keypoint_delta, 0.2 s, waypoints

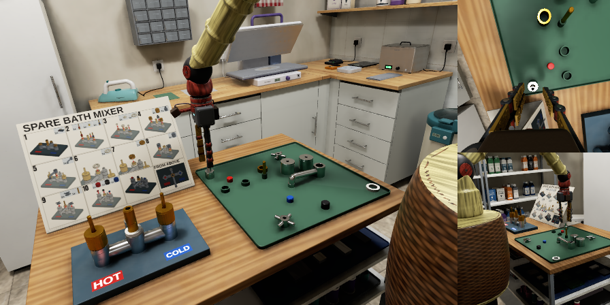R -99 409 842, -1 100 0, 30 0 -95, 42. Base. Camera 486, -3 42 91, 100 7 0

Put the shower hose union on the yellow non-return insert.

R501522502500500500500500500 B500500500
